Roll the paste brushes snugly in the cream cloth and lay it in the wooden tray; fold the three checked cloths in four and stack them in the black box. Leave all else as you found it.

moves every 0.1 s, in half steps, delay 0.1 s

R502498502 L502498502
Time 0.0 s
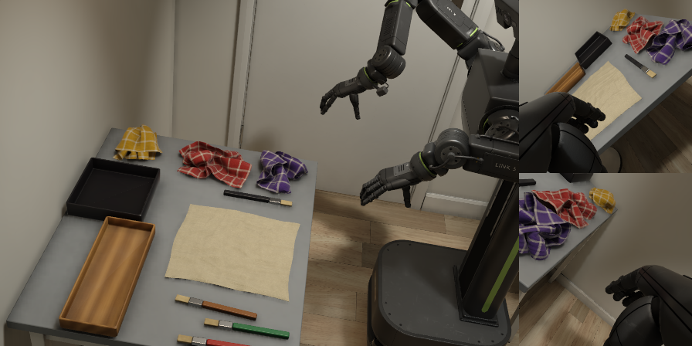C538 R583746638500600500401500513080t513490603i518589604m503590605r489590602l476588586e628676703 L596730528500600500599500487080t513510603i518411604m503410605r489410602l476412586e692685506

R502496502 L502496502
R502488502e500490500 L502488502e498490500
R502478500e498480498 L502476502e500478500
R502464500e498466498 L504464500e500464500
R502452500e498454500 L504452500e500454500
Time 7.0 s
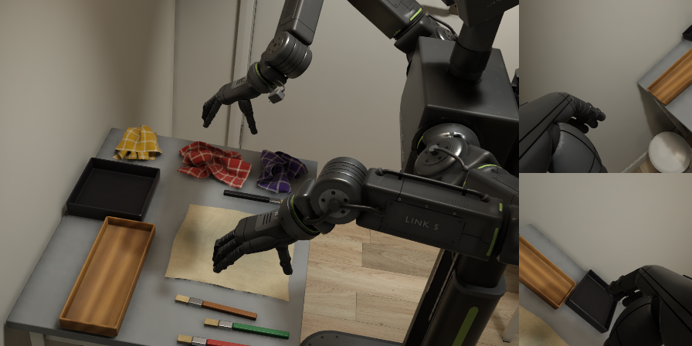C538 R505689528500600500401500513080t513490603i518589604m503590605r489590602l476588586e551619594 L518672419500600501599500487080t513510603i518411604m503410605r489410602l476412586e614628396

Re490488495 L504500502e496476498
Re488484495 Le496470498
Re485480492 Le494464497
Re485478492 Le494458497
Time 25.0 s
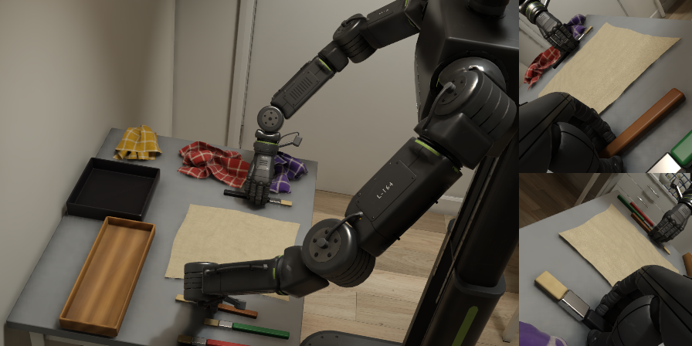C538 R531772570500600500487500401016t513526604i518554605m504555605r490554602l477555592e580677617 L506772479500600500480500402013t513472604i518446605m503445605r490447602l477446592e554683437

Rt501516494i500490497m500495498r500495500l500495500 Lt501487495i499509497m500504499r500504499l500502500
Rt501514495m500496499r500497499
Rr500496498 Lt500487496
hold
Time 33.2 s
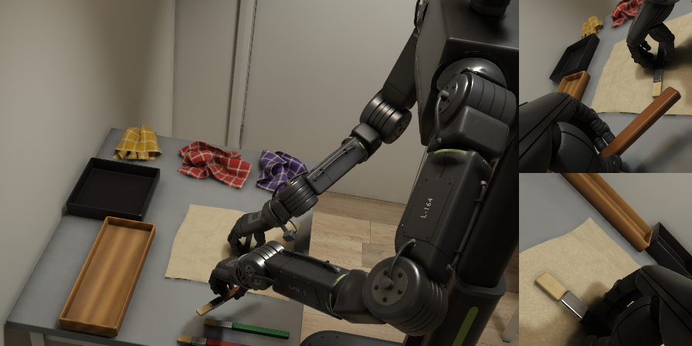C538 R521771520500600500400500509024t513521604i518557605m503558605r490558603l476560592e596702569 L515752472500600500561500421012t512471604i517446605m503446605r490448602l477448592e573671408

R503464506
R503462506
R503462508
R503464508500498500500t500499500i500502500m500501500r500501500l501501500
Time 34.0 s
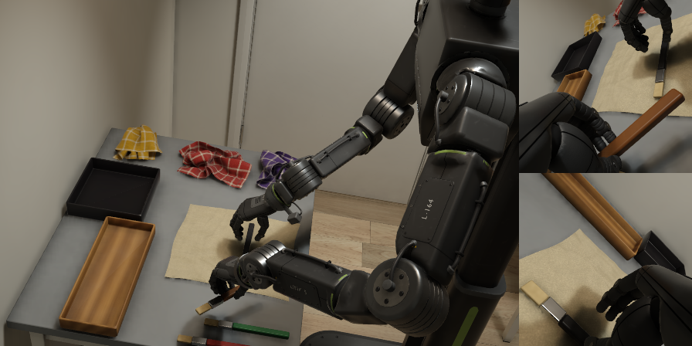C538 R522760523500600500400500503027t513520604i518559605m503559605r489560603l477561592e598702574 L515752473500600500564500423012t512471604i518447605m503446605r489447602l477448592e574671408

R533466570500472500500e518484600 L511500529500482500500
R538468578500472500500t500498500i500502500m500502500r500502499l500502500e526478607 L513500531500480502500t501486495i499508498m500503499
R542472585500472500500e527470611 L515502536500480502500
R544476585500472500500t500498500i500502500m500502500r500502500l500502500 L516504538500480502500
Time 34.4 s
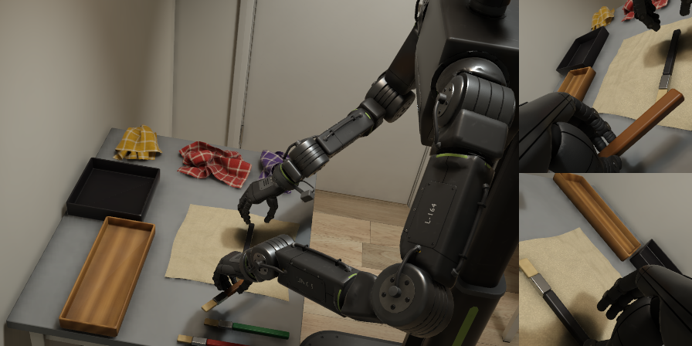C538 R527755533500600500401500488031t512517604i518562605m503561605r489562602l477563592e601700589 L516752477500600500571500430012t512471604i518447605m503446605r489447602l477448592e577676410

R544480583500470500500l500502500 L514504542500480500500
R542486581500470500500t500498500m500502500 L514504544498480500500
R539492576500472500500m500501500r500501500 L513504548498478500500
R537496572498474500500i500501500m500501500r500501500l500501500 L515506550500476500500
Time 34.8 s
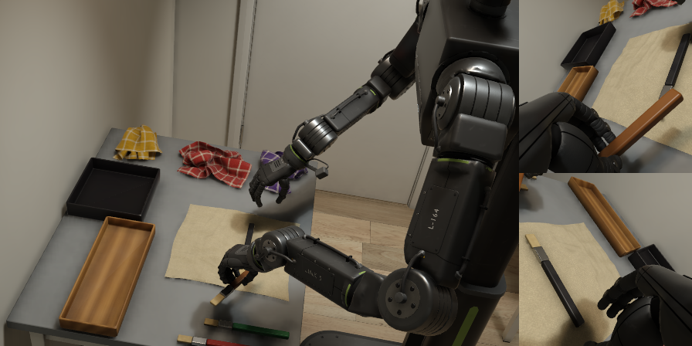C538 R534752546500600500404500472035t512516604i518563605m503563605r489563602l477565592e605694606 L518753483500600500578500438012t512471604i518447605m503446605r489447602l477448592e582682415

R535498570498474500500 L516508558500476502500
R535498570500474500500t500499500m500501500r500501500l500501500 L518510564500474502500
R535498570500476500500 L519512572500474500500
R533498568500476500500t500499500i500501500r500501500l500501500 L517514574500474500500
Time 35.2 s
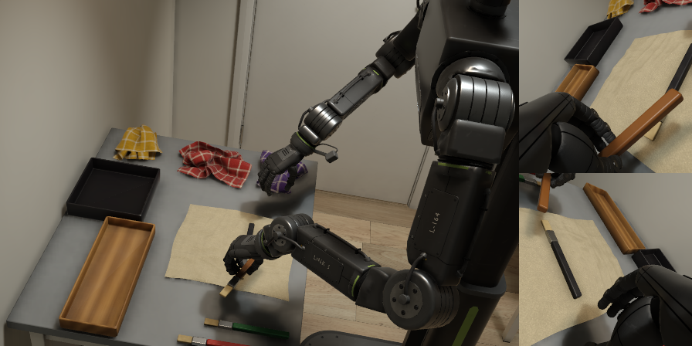C538 R539752557499600500409499459037t512515604i518564605m503564605r489565602l477566592e608686619 L521755493500600500586500449012t512471604i518447605m503446605r489447602l477448592e587690423

R532500561500476498500 L517516576500474500500e524546583
R527500555500474498500t500499500m500501500r500501500l500501500 L517518576500474502500
R522500540500474500500 L517518572500474502500
R515498530500476500500 L516518566500476500500
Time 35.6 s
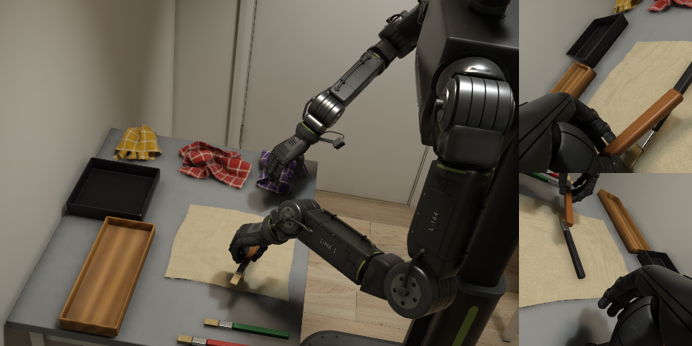C538 R544752567500600500415500447038t512514604i518565605m503565605r489565602l477567592e609677628 L523757505500600500592500461012t512471604i518446605m503446605r489447602l477448592e591698436

R510498517500482500500 L514516560500480500500
L513516556500484500500
L511516549500488500500
R502500498 L512518545500488500500
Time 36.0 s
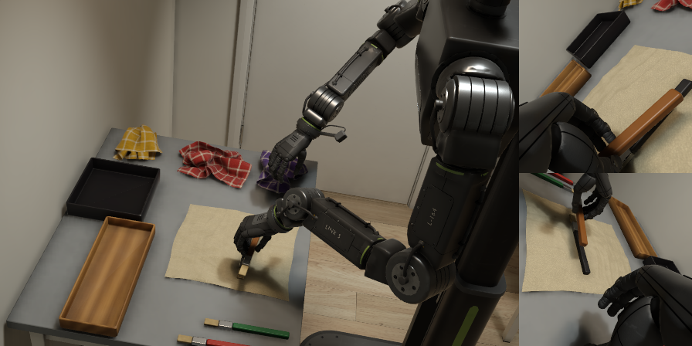C538 R545752570500600500421500439039t512514604i518565605m503566605r489566602l477567592e608672632 L525760514500600500596500472012t512471604i518446605m503446605r489447602l477448592e594702449

L510518541500490500500
L508518539500490502500
L505512527
hold
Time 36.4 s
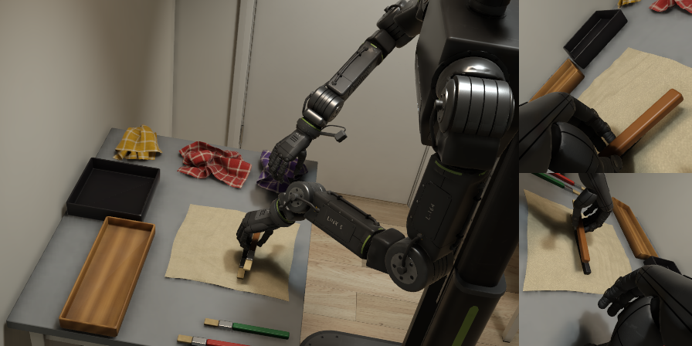C538 R545752570500600500421500439039t512514604i518565605m503566605r489566602l477567592e608672632 L526763521500600500597500477012t512471604i518446605m503446605r489447602l477448592e596703457

hold
hold
L502498498
hold
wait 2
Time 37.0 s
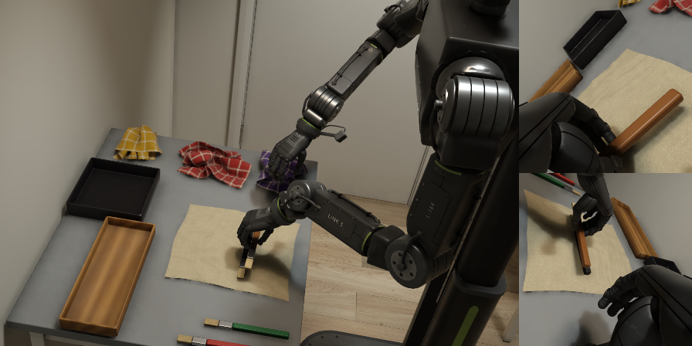C538 R545752570500600500421500439039t512514604i518565605m503566605r489566602l477567592e608672632 L526764523500600500598500478012t512471604i518447605m503446605r489447602l477448592e596704460

Lt502486495i500509497r501502500
R500498496 L500500496
hold
hold
hold
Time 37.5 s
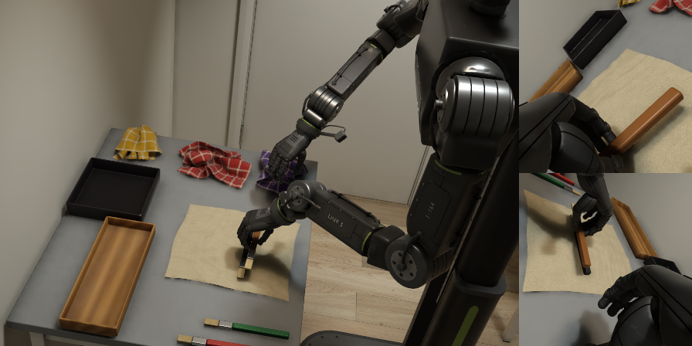C538 R545752570500600500421500439039t512514604i518565605m503566605r489566602l477567592e607672632 L526764522500600500598500478012t513471604i518447605m503446605r490447602l477448592e596704460

hold
L500508498500498500500
L500514496
L500518496500496500500
L500518496
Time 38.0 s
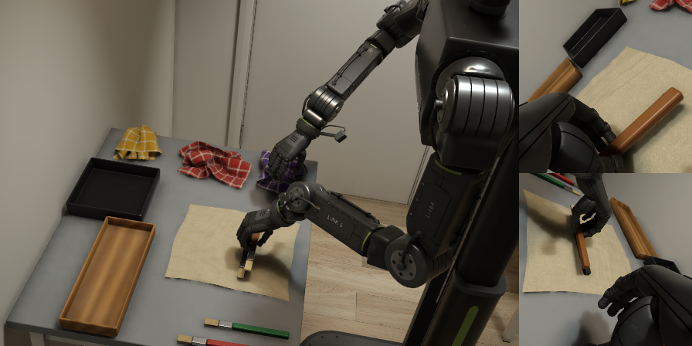C538 R545752570500600500421500439039t512514604i518565605m503566605r489566602l477567592e607672632 L526765522500600500598500479012t513471604i518447605m503446605r490447602l477448592e596704460

L500514498
L500512498
L500508498
L502506498
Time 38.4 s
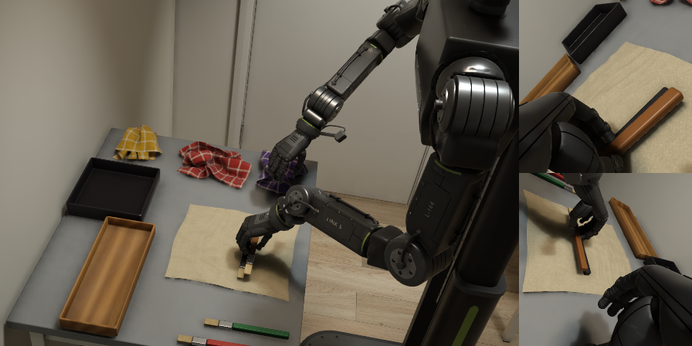C538 R545752570500600500421500439039t512514604i518565605m503566605r489566602l477567592e607672632 L526768522500600500598500480012t513471604i518447605m503446605r490447602l477448592e596704461

L502504498
L502504498
hold
hold
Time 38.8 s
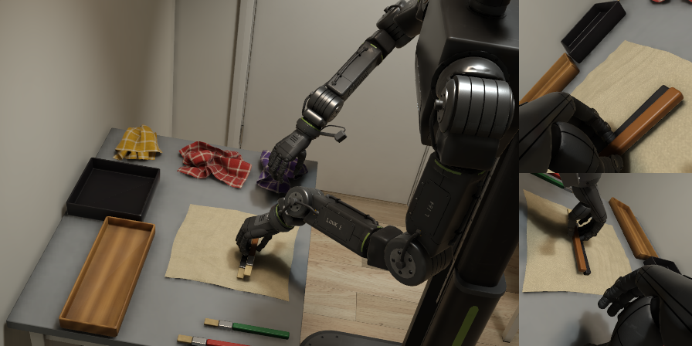C538 R545752570500600500421500439039t512514604i518565605m503566605r489566602l477567592e607672632 L526769522500600500598500480012t513471604i518447605m503446605r490447602l477448592e596704461

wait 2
Lt500493498i499504499m500502499r500501500
Lt499500500i500501500m500501500r500501500
Lt500501500i500499500m500499500r500499500l500499500
Lt500501500i500498500m500498500r500498500l500498500
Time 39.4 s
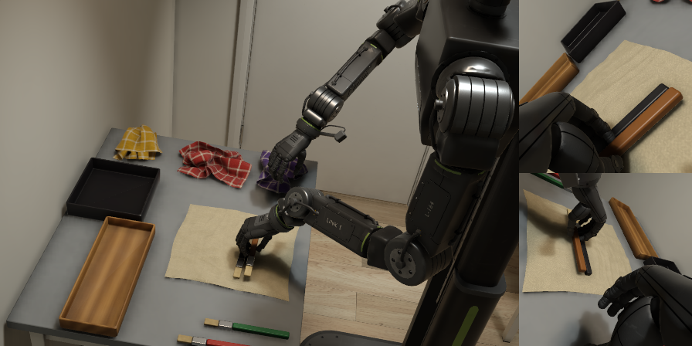C538 R545752570500600500421500439039t512514604i518565605m503566605r489566602l477567592e607672632 L526769522500600500598500480013t513472604i518446605m503446605r490447603l477448592e596704461

Lt500501500i500497500m500497500r500497500l500497500
Lt500501500r500497500l500497500
Lt500502500m500499500
Lt500503500l500495500
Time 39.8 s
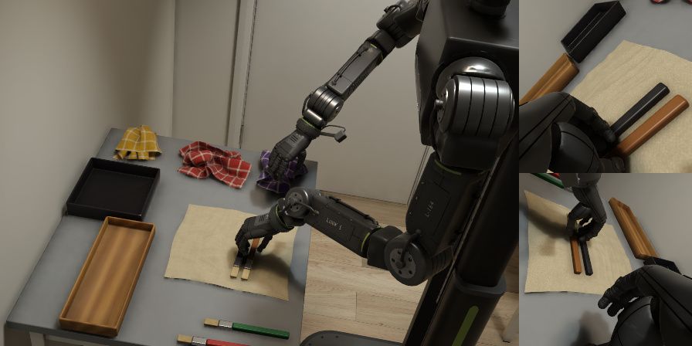C538 R545752570500600500421500439039t512514604i518565605m503566605r489566602l477567592e607672632 L526769522500600500598500480017t512474604i518444605m503444605r490444603l477446592e596704461

Lt500503500l500496500
hold
Lt500502500
hold
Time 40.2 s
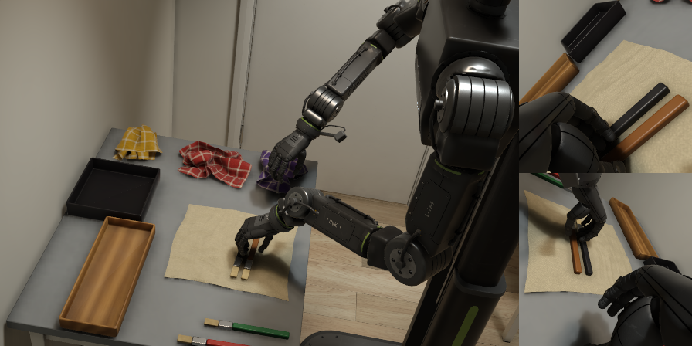C538 R545752570500600500421500439039t512514604i518565605m503566605r489566602l477567592e607672632 L526769522500600500598500480021t512477604i518443605m503443605r490443603l477441592e596704461

Lr499500500
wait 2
L500484498
L500468498
L502460498e494498483
L502460496m501499500r500499500e488496477
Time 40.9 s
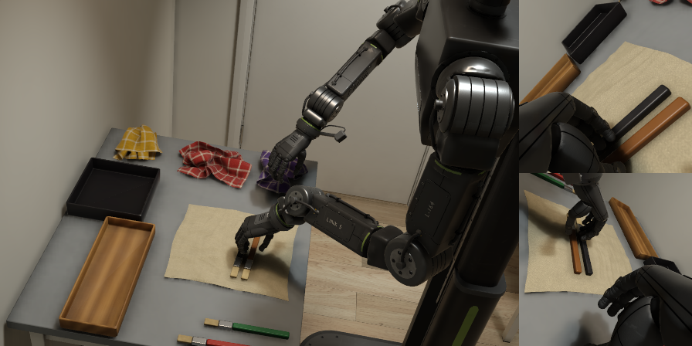C538 R545752570500600500421500439039t512514604i518565605m503566605r489566602l477567592e607672632 L526767522500600500598500480022t512478604i518443605m503443605r489443603l477441592e596704461

L501464492500512500500
L500468484500526500500t500501500i500499500l500499500
L499474470500536498500m500499500
L498476456502542498500t500502500i500499500r500499499l500498500
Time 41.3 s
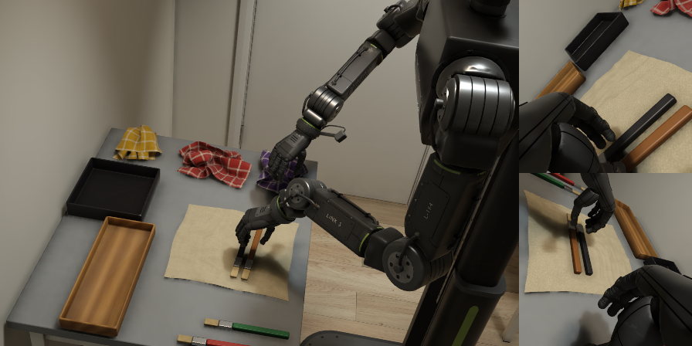C538 R545752570500600500421500439039t512514604i518565605m503566605r489566602l477567592e607672632 L526761521500600500597500475023t512478604i518443605m504443605r489442603l477441592e594703456

L496478443502544500500i500499500
L495478433502544500500i500499500m500499500r500498500
L496480423500544500500i500499500
L494482419500544500500t501501500i500499500m500498500r500498500l500499500
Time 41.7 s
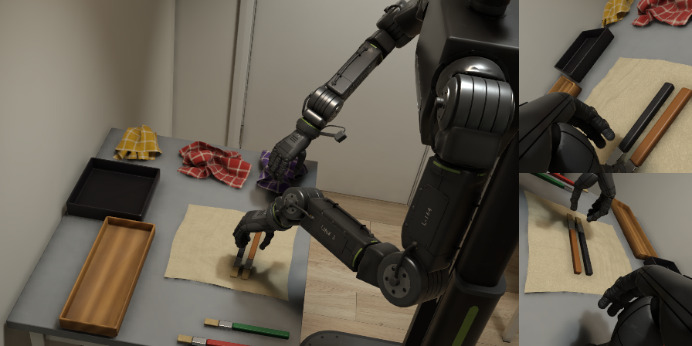C538 R545752570500600500421500439039t512514604i518565605m503566605r489566602l477567592e607672632 L525758514500600500589500454025t512480604i518442605m504442605r489441602l477439592e589699442

L496484415500544498500i500499500
L494486417500544498500t500502500i500499500l500498500
L496490421500544498500i500499500
L495494427500544500500
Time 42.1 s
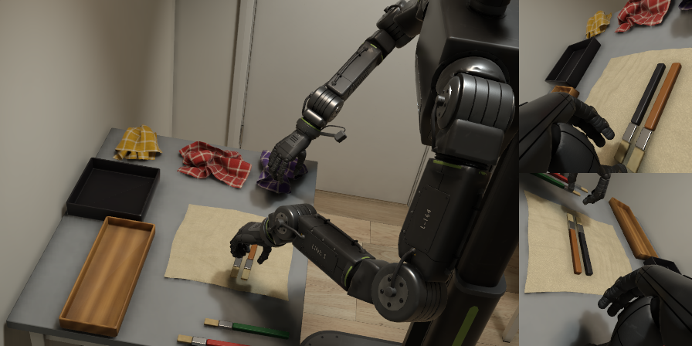C538 R545752570500600500421500439039t512514604i518565605m503566605r489566602l477567592e607672632 L524755501500600500575500434028t513481604i518440605m504440605r489439602l477438592e582691426

L497496433500542500500
L498498440500540500500
L499500446502540498500
L499502448500540498500
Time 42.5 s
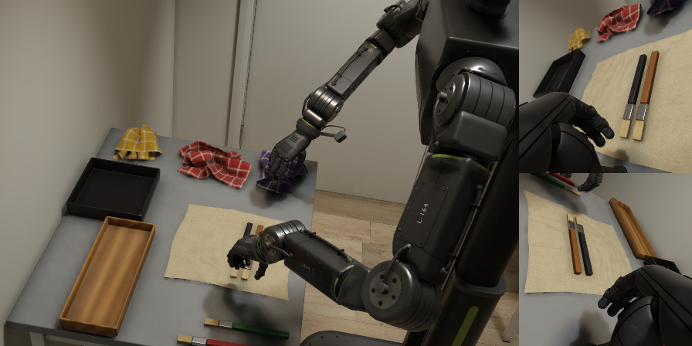C538 R545752570500600500421500439039t512514604i518565605m503566605r489566602l477567592e607672632 L524754490500600500557500418029t512482604i518440605m504440605r489439602l476437592e575680415

L497504447500540498500
L497506447500538500500
L499508450500538500500
L499510452502540500500e473470493
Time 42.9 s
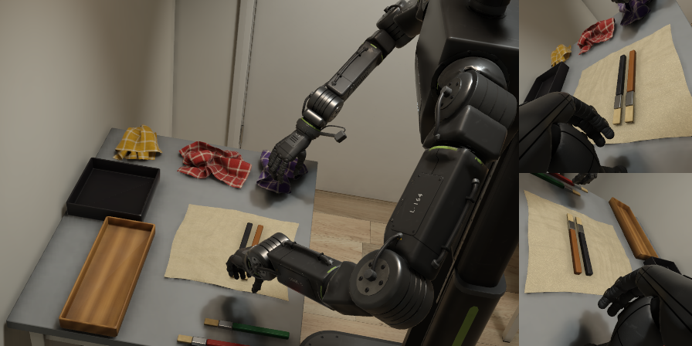C538 R545752570500600500421500439039t512514604i518565605m503566605r489566602l477567592e607672632 L523755482500600500538499407029t512482604i518440605m504440605r489439602l477437592e568671411

L501512454500540500500
L500514458502540500500
L500516460502540500500
L500518460502540500500
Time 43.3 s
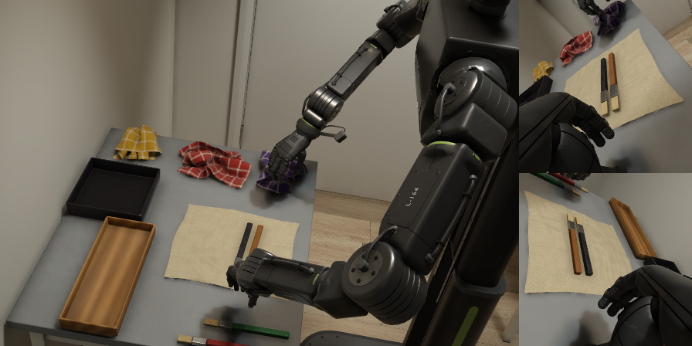C538 R545752569500600500421500439039t512514604i518565605m503566605r489566602l477567592e607672632 L523757474500600499518499402029t512482604i518440605m504440605r489439602l476437592e565667410

L502520462500540500500
L502520464500538500500
L503514474500528500500
L501508486
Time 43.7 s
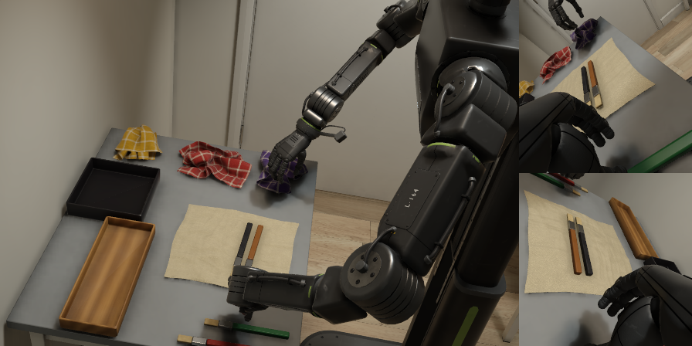C538 R545752569500600500421500439039t512514604i518565605m503566605r489566602l477567592e607672632 L523760469500600500499500400029t512482604i518440605m504440605r489439602l477437592e564669411

L502502496500508500500
L502500498
hold
hold
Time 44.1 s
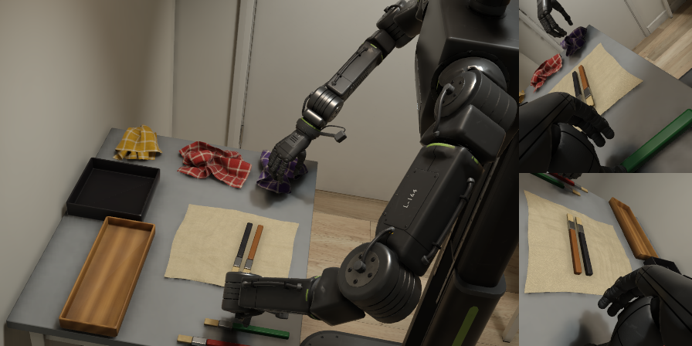C538 R545752569500600500421500439039t512514604i518565605m503566605r489566602l477567592e607672632 L523762466500600500489500401029t512482604i518440605m504440605r489439602l476437592e564670412

R491502473500512500500t500498500i499502500m500501500r500501500l500501500
R477504445500522500500t500497500i499503500m500502500r500503500l500503500
R469506425500530500500i500503500m500502500
R464504418500534500500t501498500m500502500
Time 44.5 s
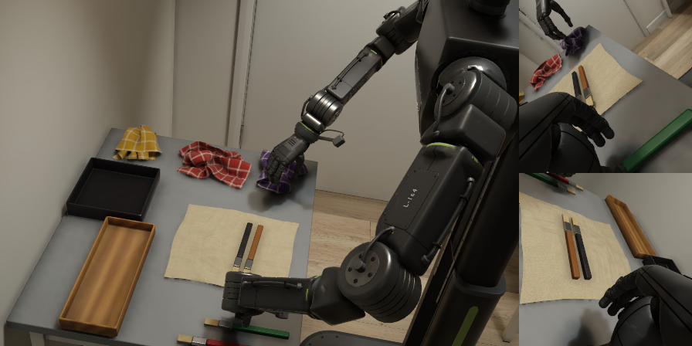C538 R543752565500600500417500444042t512512604i517567605m503567605r489567602l476569592e608675629 L523762466500600500489500401029t512482604i518440605m504440605r489439602l476437592e564670412

R466506418500536500500t501498500i500502500m500502500r500502500l500502500e492576419
R466506420500536502500t500498500i500502500m500502500r500502500
R468508422500536502500t500498500i500502500m500502500r500502500l500502500
R467508424500534502500t500498500i500502500m500502500r500502500
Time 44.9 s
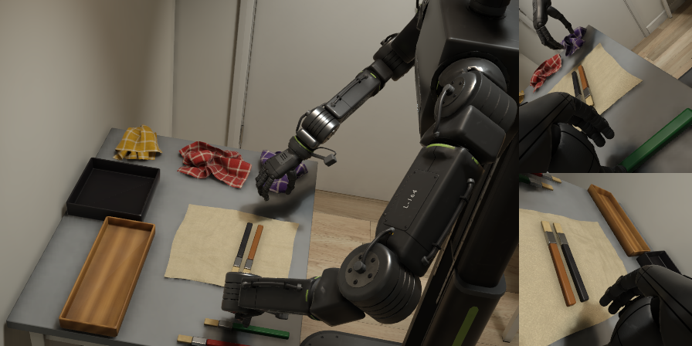C538 R537754552500600500408500461047t513510604i518569605m503569605r489570602l476572592e607687617 L523762466500600500489500401029t512482604i518440605m504440605r489439602l476437592e564670412

R471510427500534500500t500498500i500502500m500502500r500502500l501502500
R471510431502534500500t500498500i500502500m500502500r500502500
R473510433502536500500t500497500i500502500m500502500r500502500l500502500
R474510435500534500500l500501500
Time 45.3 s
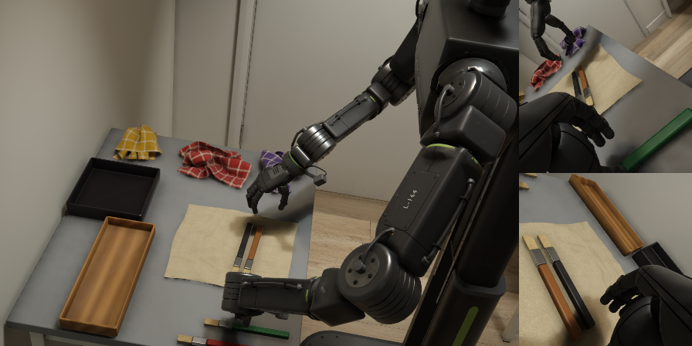C538 R532755540500600500402500479051t513507604i518572605m503571605r489572602l477574592e606696602 L523762466500600500489500401029t512482604i518440605m504440605r489439602l476437592e564670412

R476512437500532502500 L502500502
R476514437500528502500
R474516437500524502500 L502502500
R474516439500522500500e472508417 L502504500
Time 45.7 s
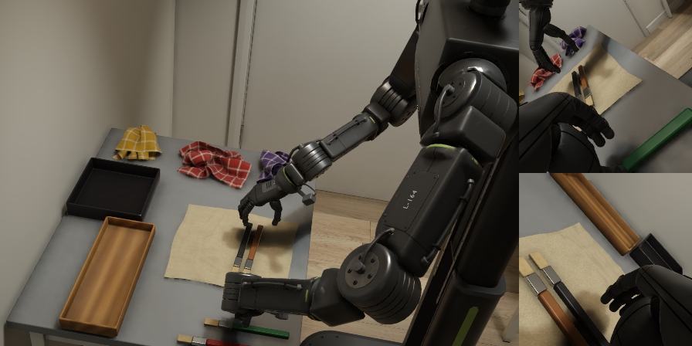C538 R528758530500600500400500496054t513506604i518573605m503572605r489573602l477575592e604701587 L523762466500600500489500401029t512482604i518440605m504440605r489439602l476437592e564670412

R476518441500522500500e470504423 L502506500
R479518448500522500500 L502508500
R484518458500522500500 L502510500
R489518471500520500500 L502510500
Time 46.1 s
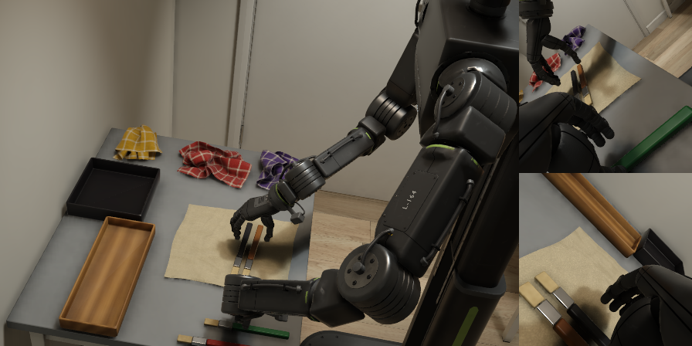C538 R523761521500600500400500508054t513506604i518573605m503572605r489573602l477575592e600703574 L523763466500600500489500401029t512482604i518440605m504440605r489439602l476437592e564671413

R494520483500514502500 L504512502
R499524492500508502500 L504516502
R502526498 L504522502
R502528500500502500500 L502526502
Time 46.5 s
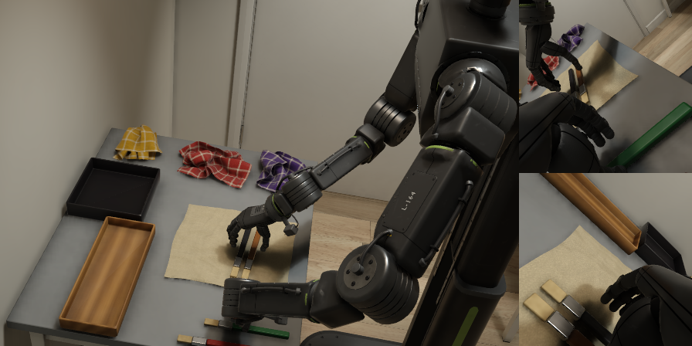C538 R522764518500600500401500516054t513506604i518573605m503572605r489573602l477575592e598702567 L523766466500600500489500401029t512482604i518440605m504440605r489439602l476437592e564672414

R502526502 L502526502
R502524502 L502526502
R502518502 L502522500
R502514500 L502516502
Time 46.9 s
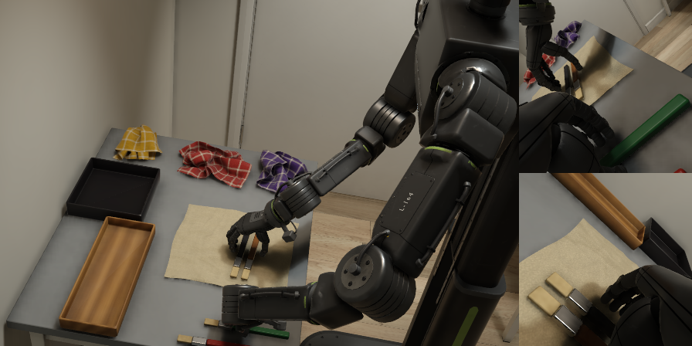C538 R522769518500600500401500516054t513506604i518573605m503572605r489573602l477575592e598702566 L523770466500600500489500401029t512482604i518440605m504440605r489439602l476437592e564675417

L502510502
hold
hold
hold
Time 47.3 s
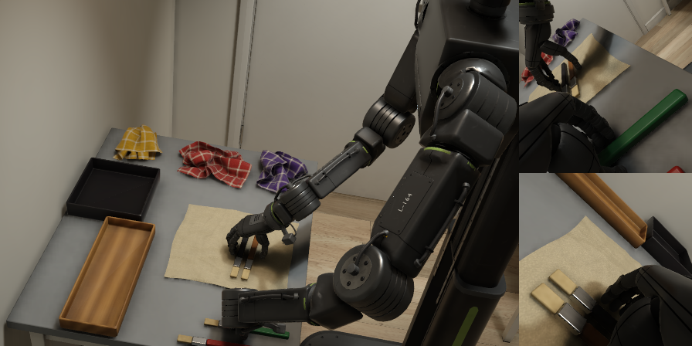C538 R522770518500600500401500516054t513506604i518573605m503572605r489573602l477575592e597702565 L523772466500600500489500401029t512482604i518440605m504440605r489439602l476437592e564677418

hold
hold
R502498504 L502498502
L502498504
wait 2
R502500502
hold
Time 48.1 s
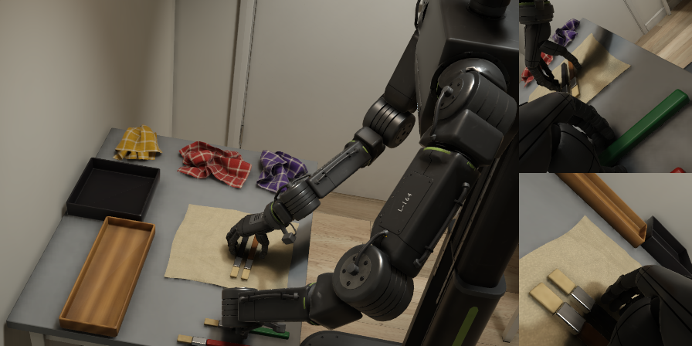C538 R522770518500600500401500516054t513506604i518573605m503572605r489573602l477575592e597702565 L523772466500600500489500401029t512482604i518440605m504440605r489439602l476437592e564677418

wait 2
Rt500504500i500499500m500499500r500498500l500497500 Lt500499500i500501500r500503500l500503500
Rt500509500i500496500m500498500 Lt501494500i500503500m500501500
Rt500503500i500499500m500499500 Lt500498500m500502500r500501500l500501500
Rt500499500i500499500m500499500 Lt500497500m500501500r500501500l500501500
Rt500501500i500499500r500497500l500498500 Lt500493499i500505499m500503500r500503500l500504500
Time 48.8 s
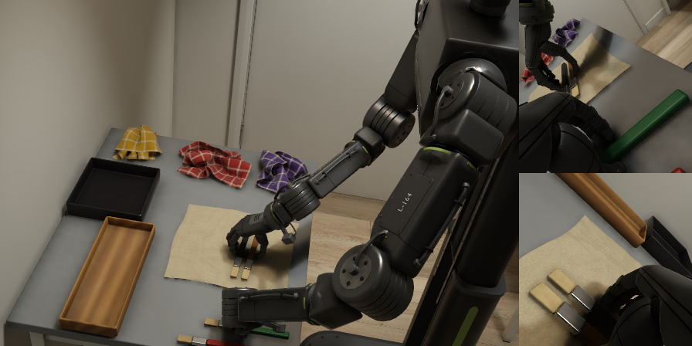C538 R522770518500600500401500516047t513511604i518570605m503571605r489571602l477572592e597702565 L523772466500600500489500401024t513479604i518442605m504441605r489442602l476439592e564677418

Rt500507500i500496500m500498500 Lt500497500i500503500m500504500
Rt500501500i500498500m500498500r500498500 Lt500498500m500501500
Rt500503500i500498500 Lt500502500m500501500
Rt501508499i500495499m500496499r500497500l500497500 Lr500503500l501503500
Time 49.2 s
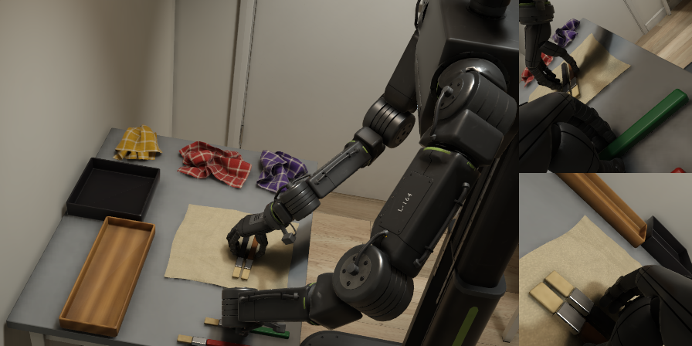C538 R522770518500600500401500516043t513513604i518568605m503569605r489569602l477570592e597702565 L523772466500600500489500401018t513475604i518445605m504444605r489445602l476443592e564677418

Rt500499500i500499500m500499500 Lt500496499i500503499m500502500
Rt500504500i500497500m500498500l500498500 Lt500500501i500502500r500501500
Rt500496500i500500501m500498500 Lt500501500i500501500m499500500r500501500
Lt500495499i500503499m500501499r500504500l500503500
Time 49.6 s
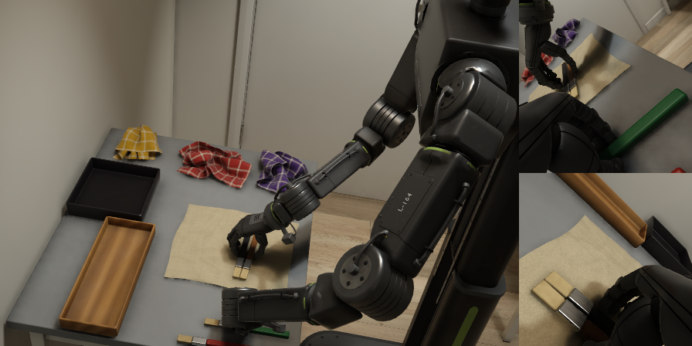C538 R522770518500600500401500516037t513517604i518565605m503567605r489566602l477567592e597702565 L523772466500600500489500401016t513475604i518447605m504445605r489447602l477446592e564677418

Rt500497500 Lt501488497i499507498m500504499r500501500l499500500
Rt500500501i500498499r500497500l500498500 Lt501486496i499508498r500504500l500503500
Rt500506500i500496499m500499500 Lt501488496r501502499
Rt500502500i500498500m500498500 Lt501488496i500509497m500503499r501503499l500504500
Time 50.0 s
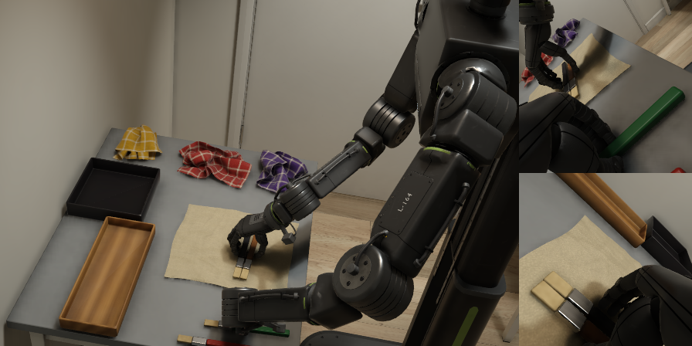C538 R522770518500600500401500516038t513514605i518564605m503565605r489565602l477566592e597702565 L523772466500600500489500401012t513473604i517448605m503447605r489449602l477448592e564677418

Rt500504499i500498500l500499500 Lr501503499
Rt500507499i500495500m500497500r500497500l500497500 Lr500502499
Rt500501500i500498500m500496500 Lt500488496
Rt500503500i500498500m500499500r500495500l500495500
